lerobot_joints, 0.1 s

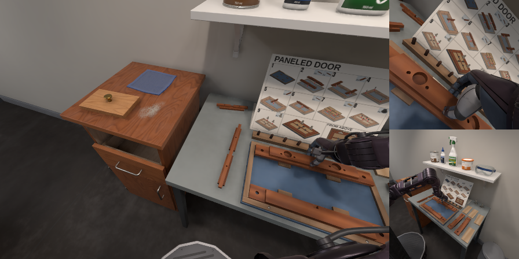R joints -6 120 -43 122 19 -27 117, 345 -459 47, 0 0 -100, 87 -49 0, 25, tips 12 15 105, 19 52 106, 6 52 105, -8 36 47, -19 35 43. Torso joints 595. Base. Camera 128 -17 515, 66 -11 -74, -17 -98 0
{"j1.pos": -6.2, "j2.pos": 120.2, "j3.pos": -43.5, "j4.pos": 122.4, "j5.pos": 19.3, "j6.pos": -27.1, "j7.pos": 117.0, "grip.pos": 31, "thumb_x.pos": 12.2, "thumb_y.pos": 14.6, "thumb_z.pos": 104.6, "index_x.pos": 19.4, "index_y.pos": 51.7, "index_z.pos": 105.5, "middle_x.pos": 5.8, "middle_y.pos": 51.9, "middle_z.pos": 105.3, "ring_x.pos": -8.2, "ring_y.pos": 35.8, "ring_z.pos": 46.7, "little_x.pos": -18.6, "little_y.pos": 34.9, "little_z.pos": 42.5, "t1.pos": 595.5, "forward.pos": 0.0, "left.pos": 0.0, "turn_left.pos": 0.0}

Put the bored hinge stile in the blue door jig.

{"j1.pos": -6.8, "j2.pos": 120.3, "j3.pos": -42.9, "j4.pos": 122.2, "j5.pos": 19.6, "j6.pos": -27.3, "j7.pos": 117.1, "grip.pos": 12, "thumb_x.pos": 12.7, "thumb_y.pos": 30.8, "thumb_z.pos": 101.6, "index_x.pos": 18.3, "index_y.pos": 44.6, "index_z.pos": 102.9, "middle_x.pos": 5.1, "middle_y.pos": 43.1, "middle_z.pos": 101.4, "ring_x.pos": -8.2, "ring_y.pos": 35.9, "ring_z.pos": 46.5, "little_x.pos": -18.4, "little_y.pos": 34.9, "little_z.pos": 42.5, "t1.pos": 595.7, "forward.pos": -0.1, "left.pos": 0.1, "turn_left.pos": 0.0}
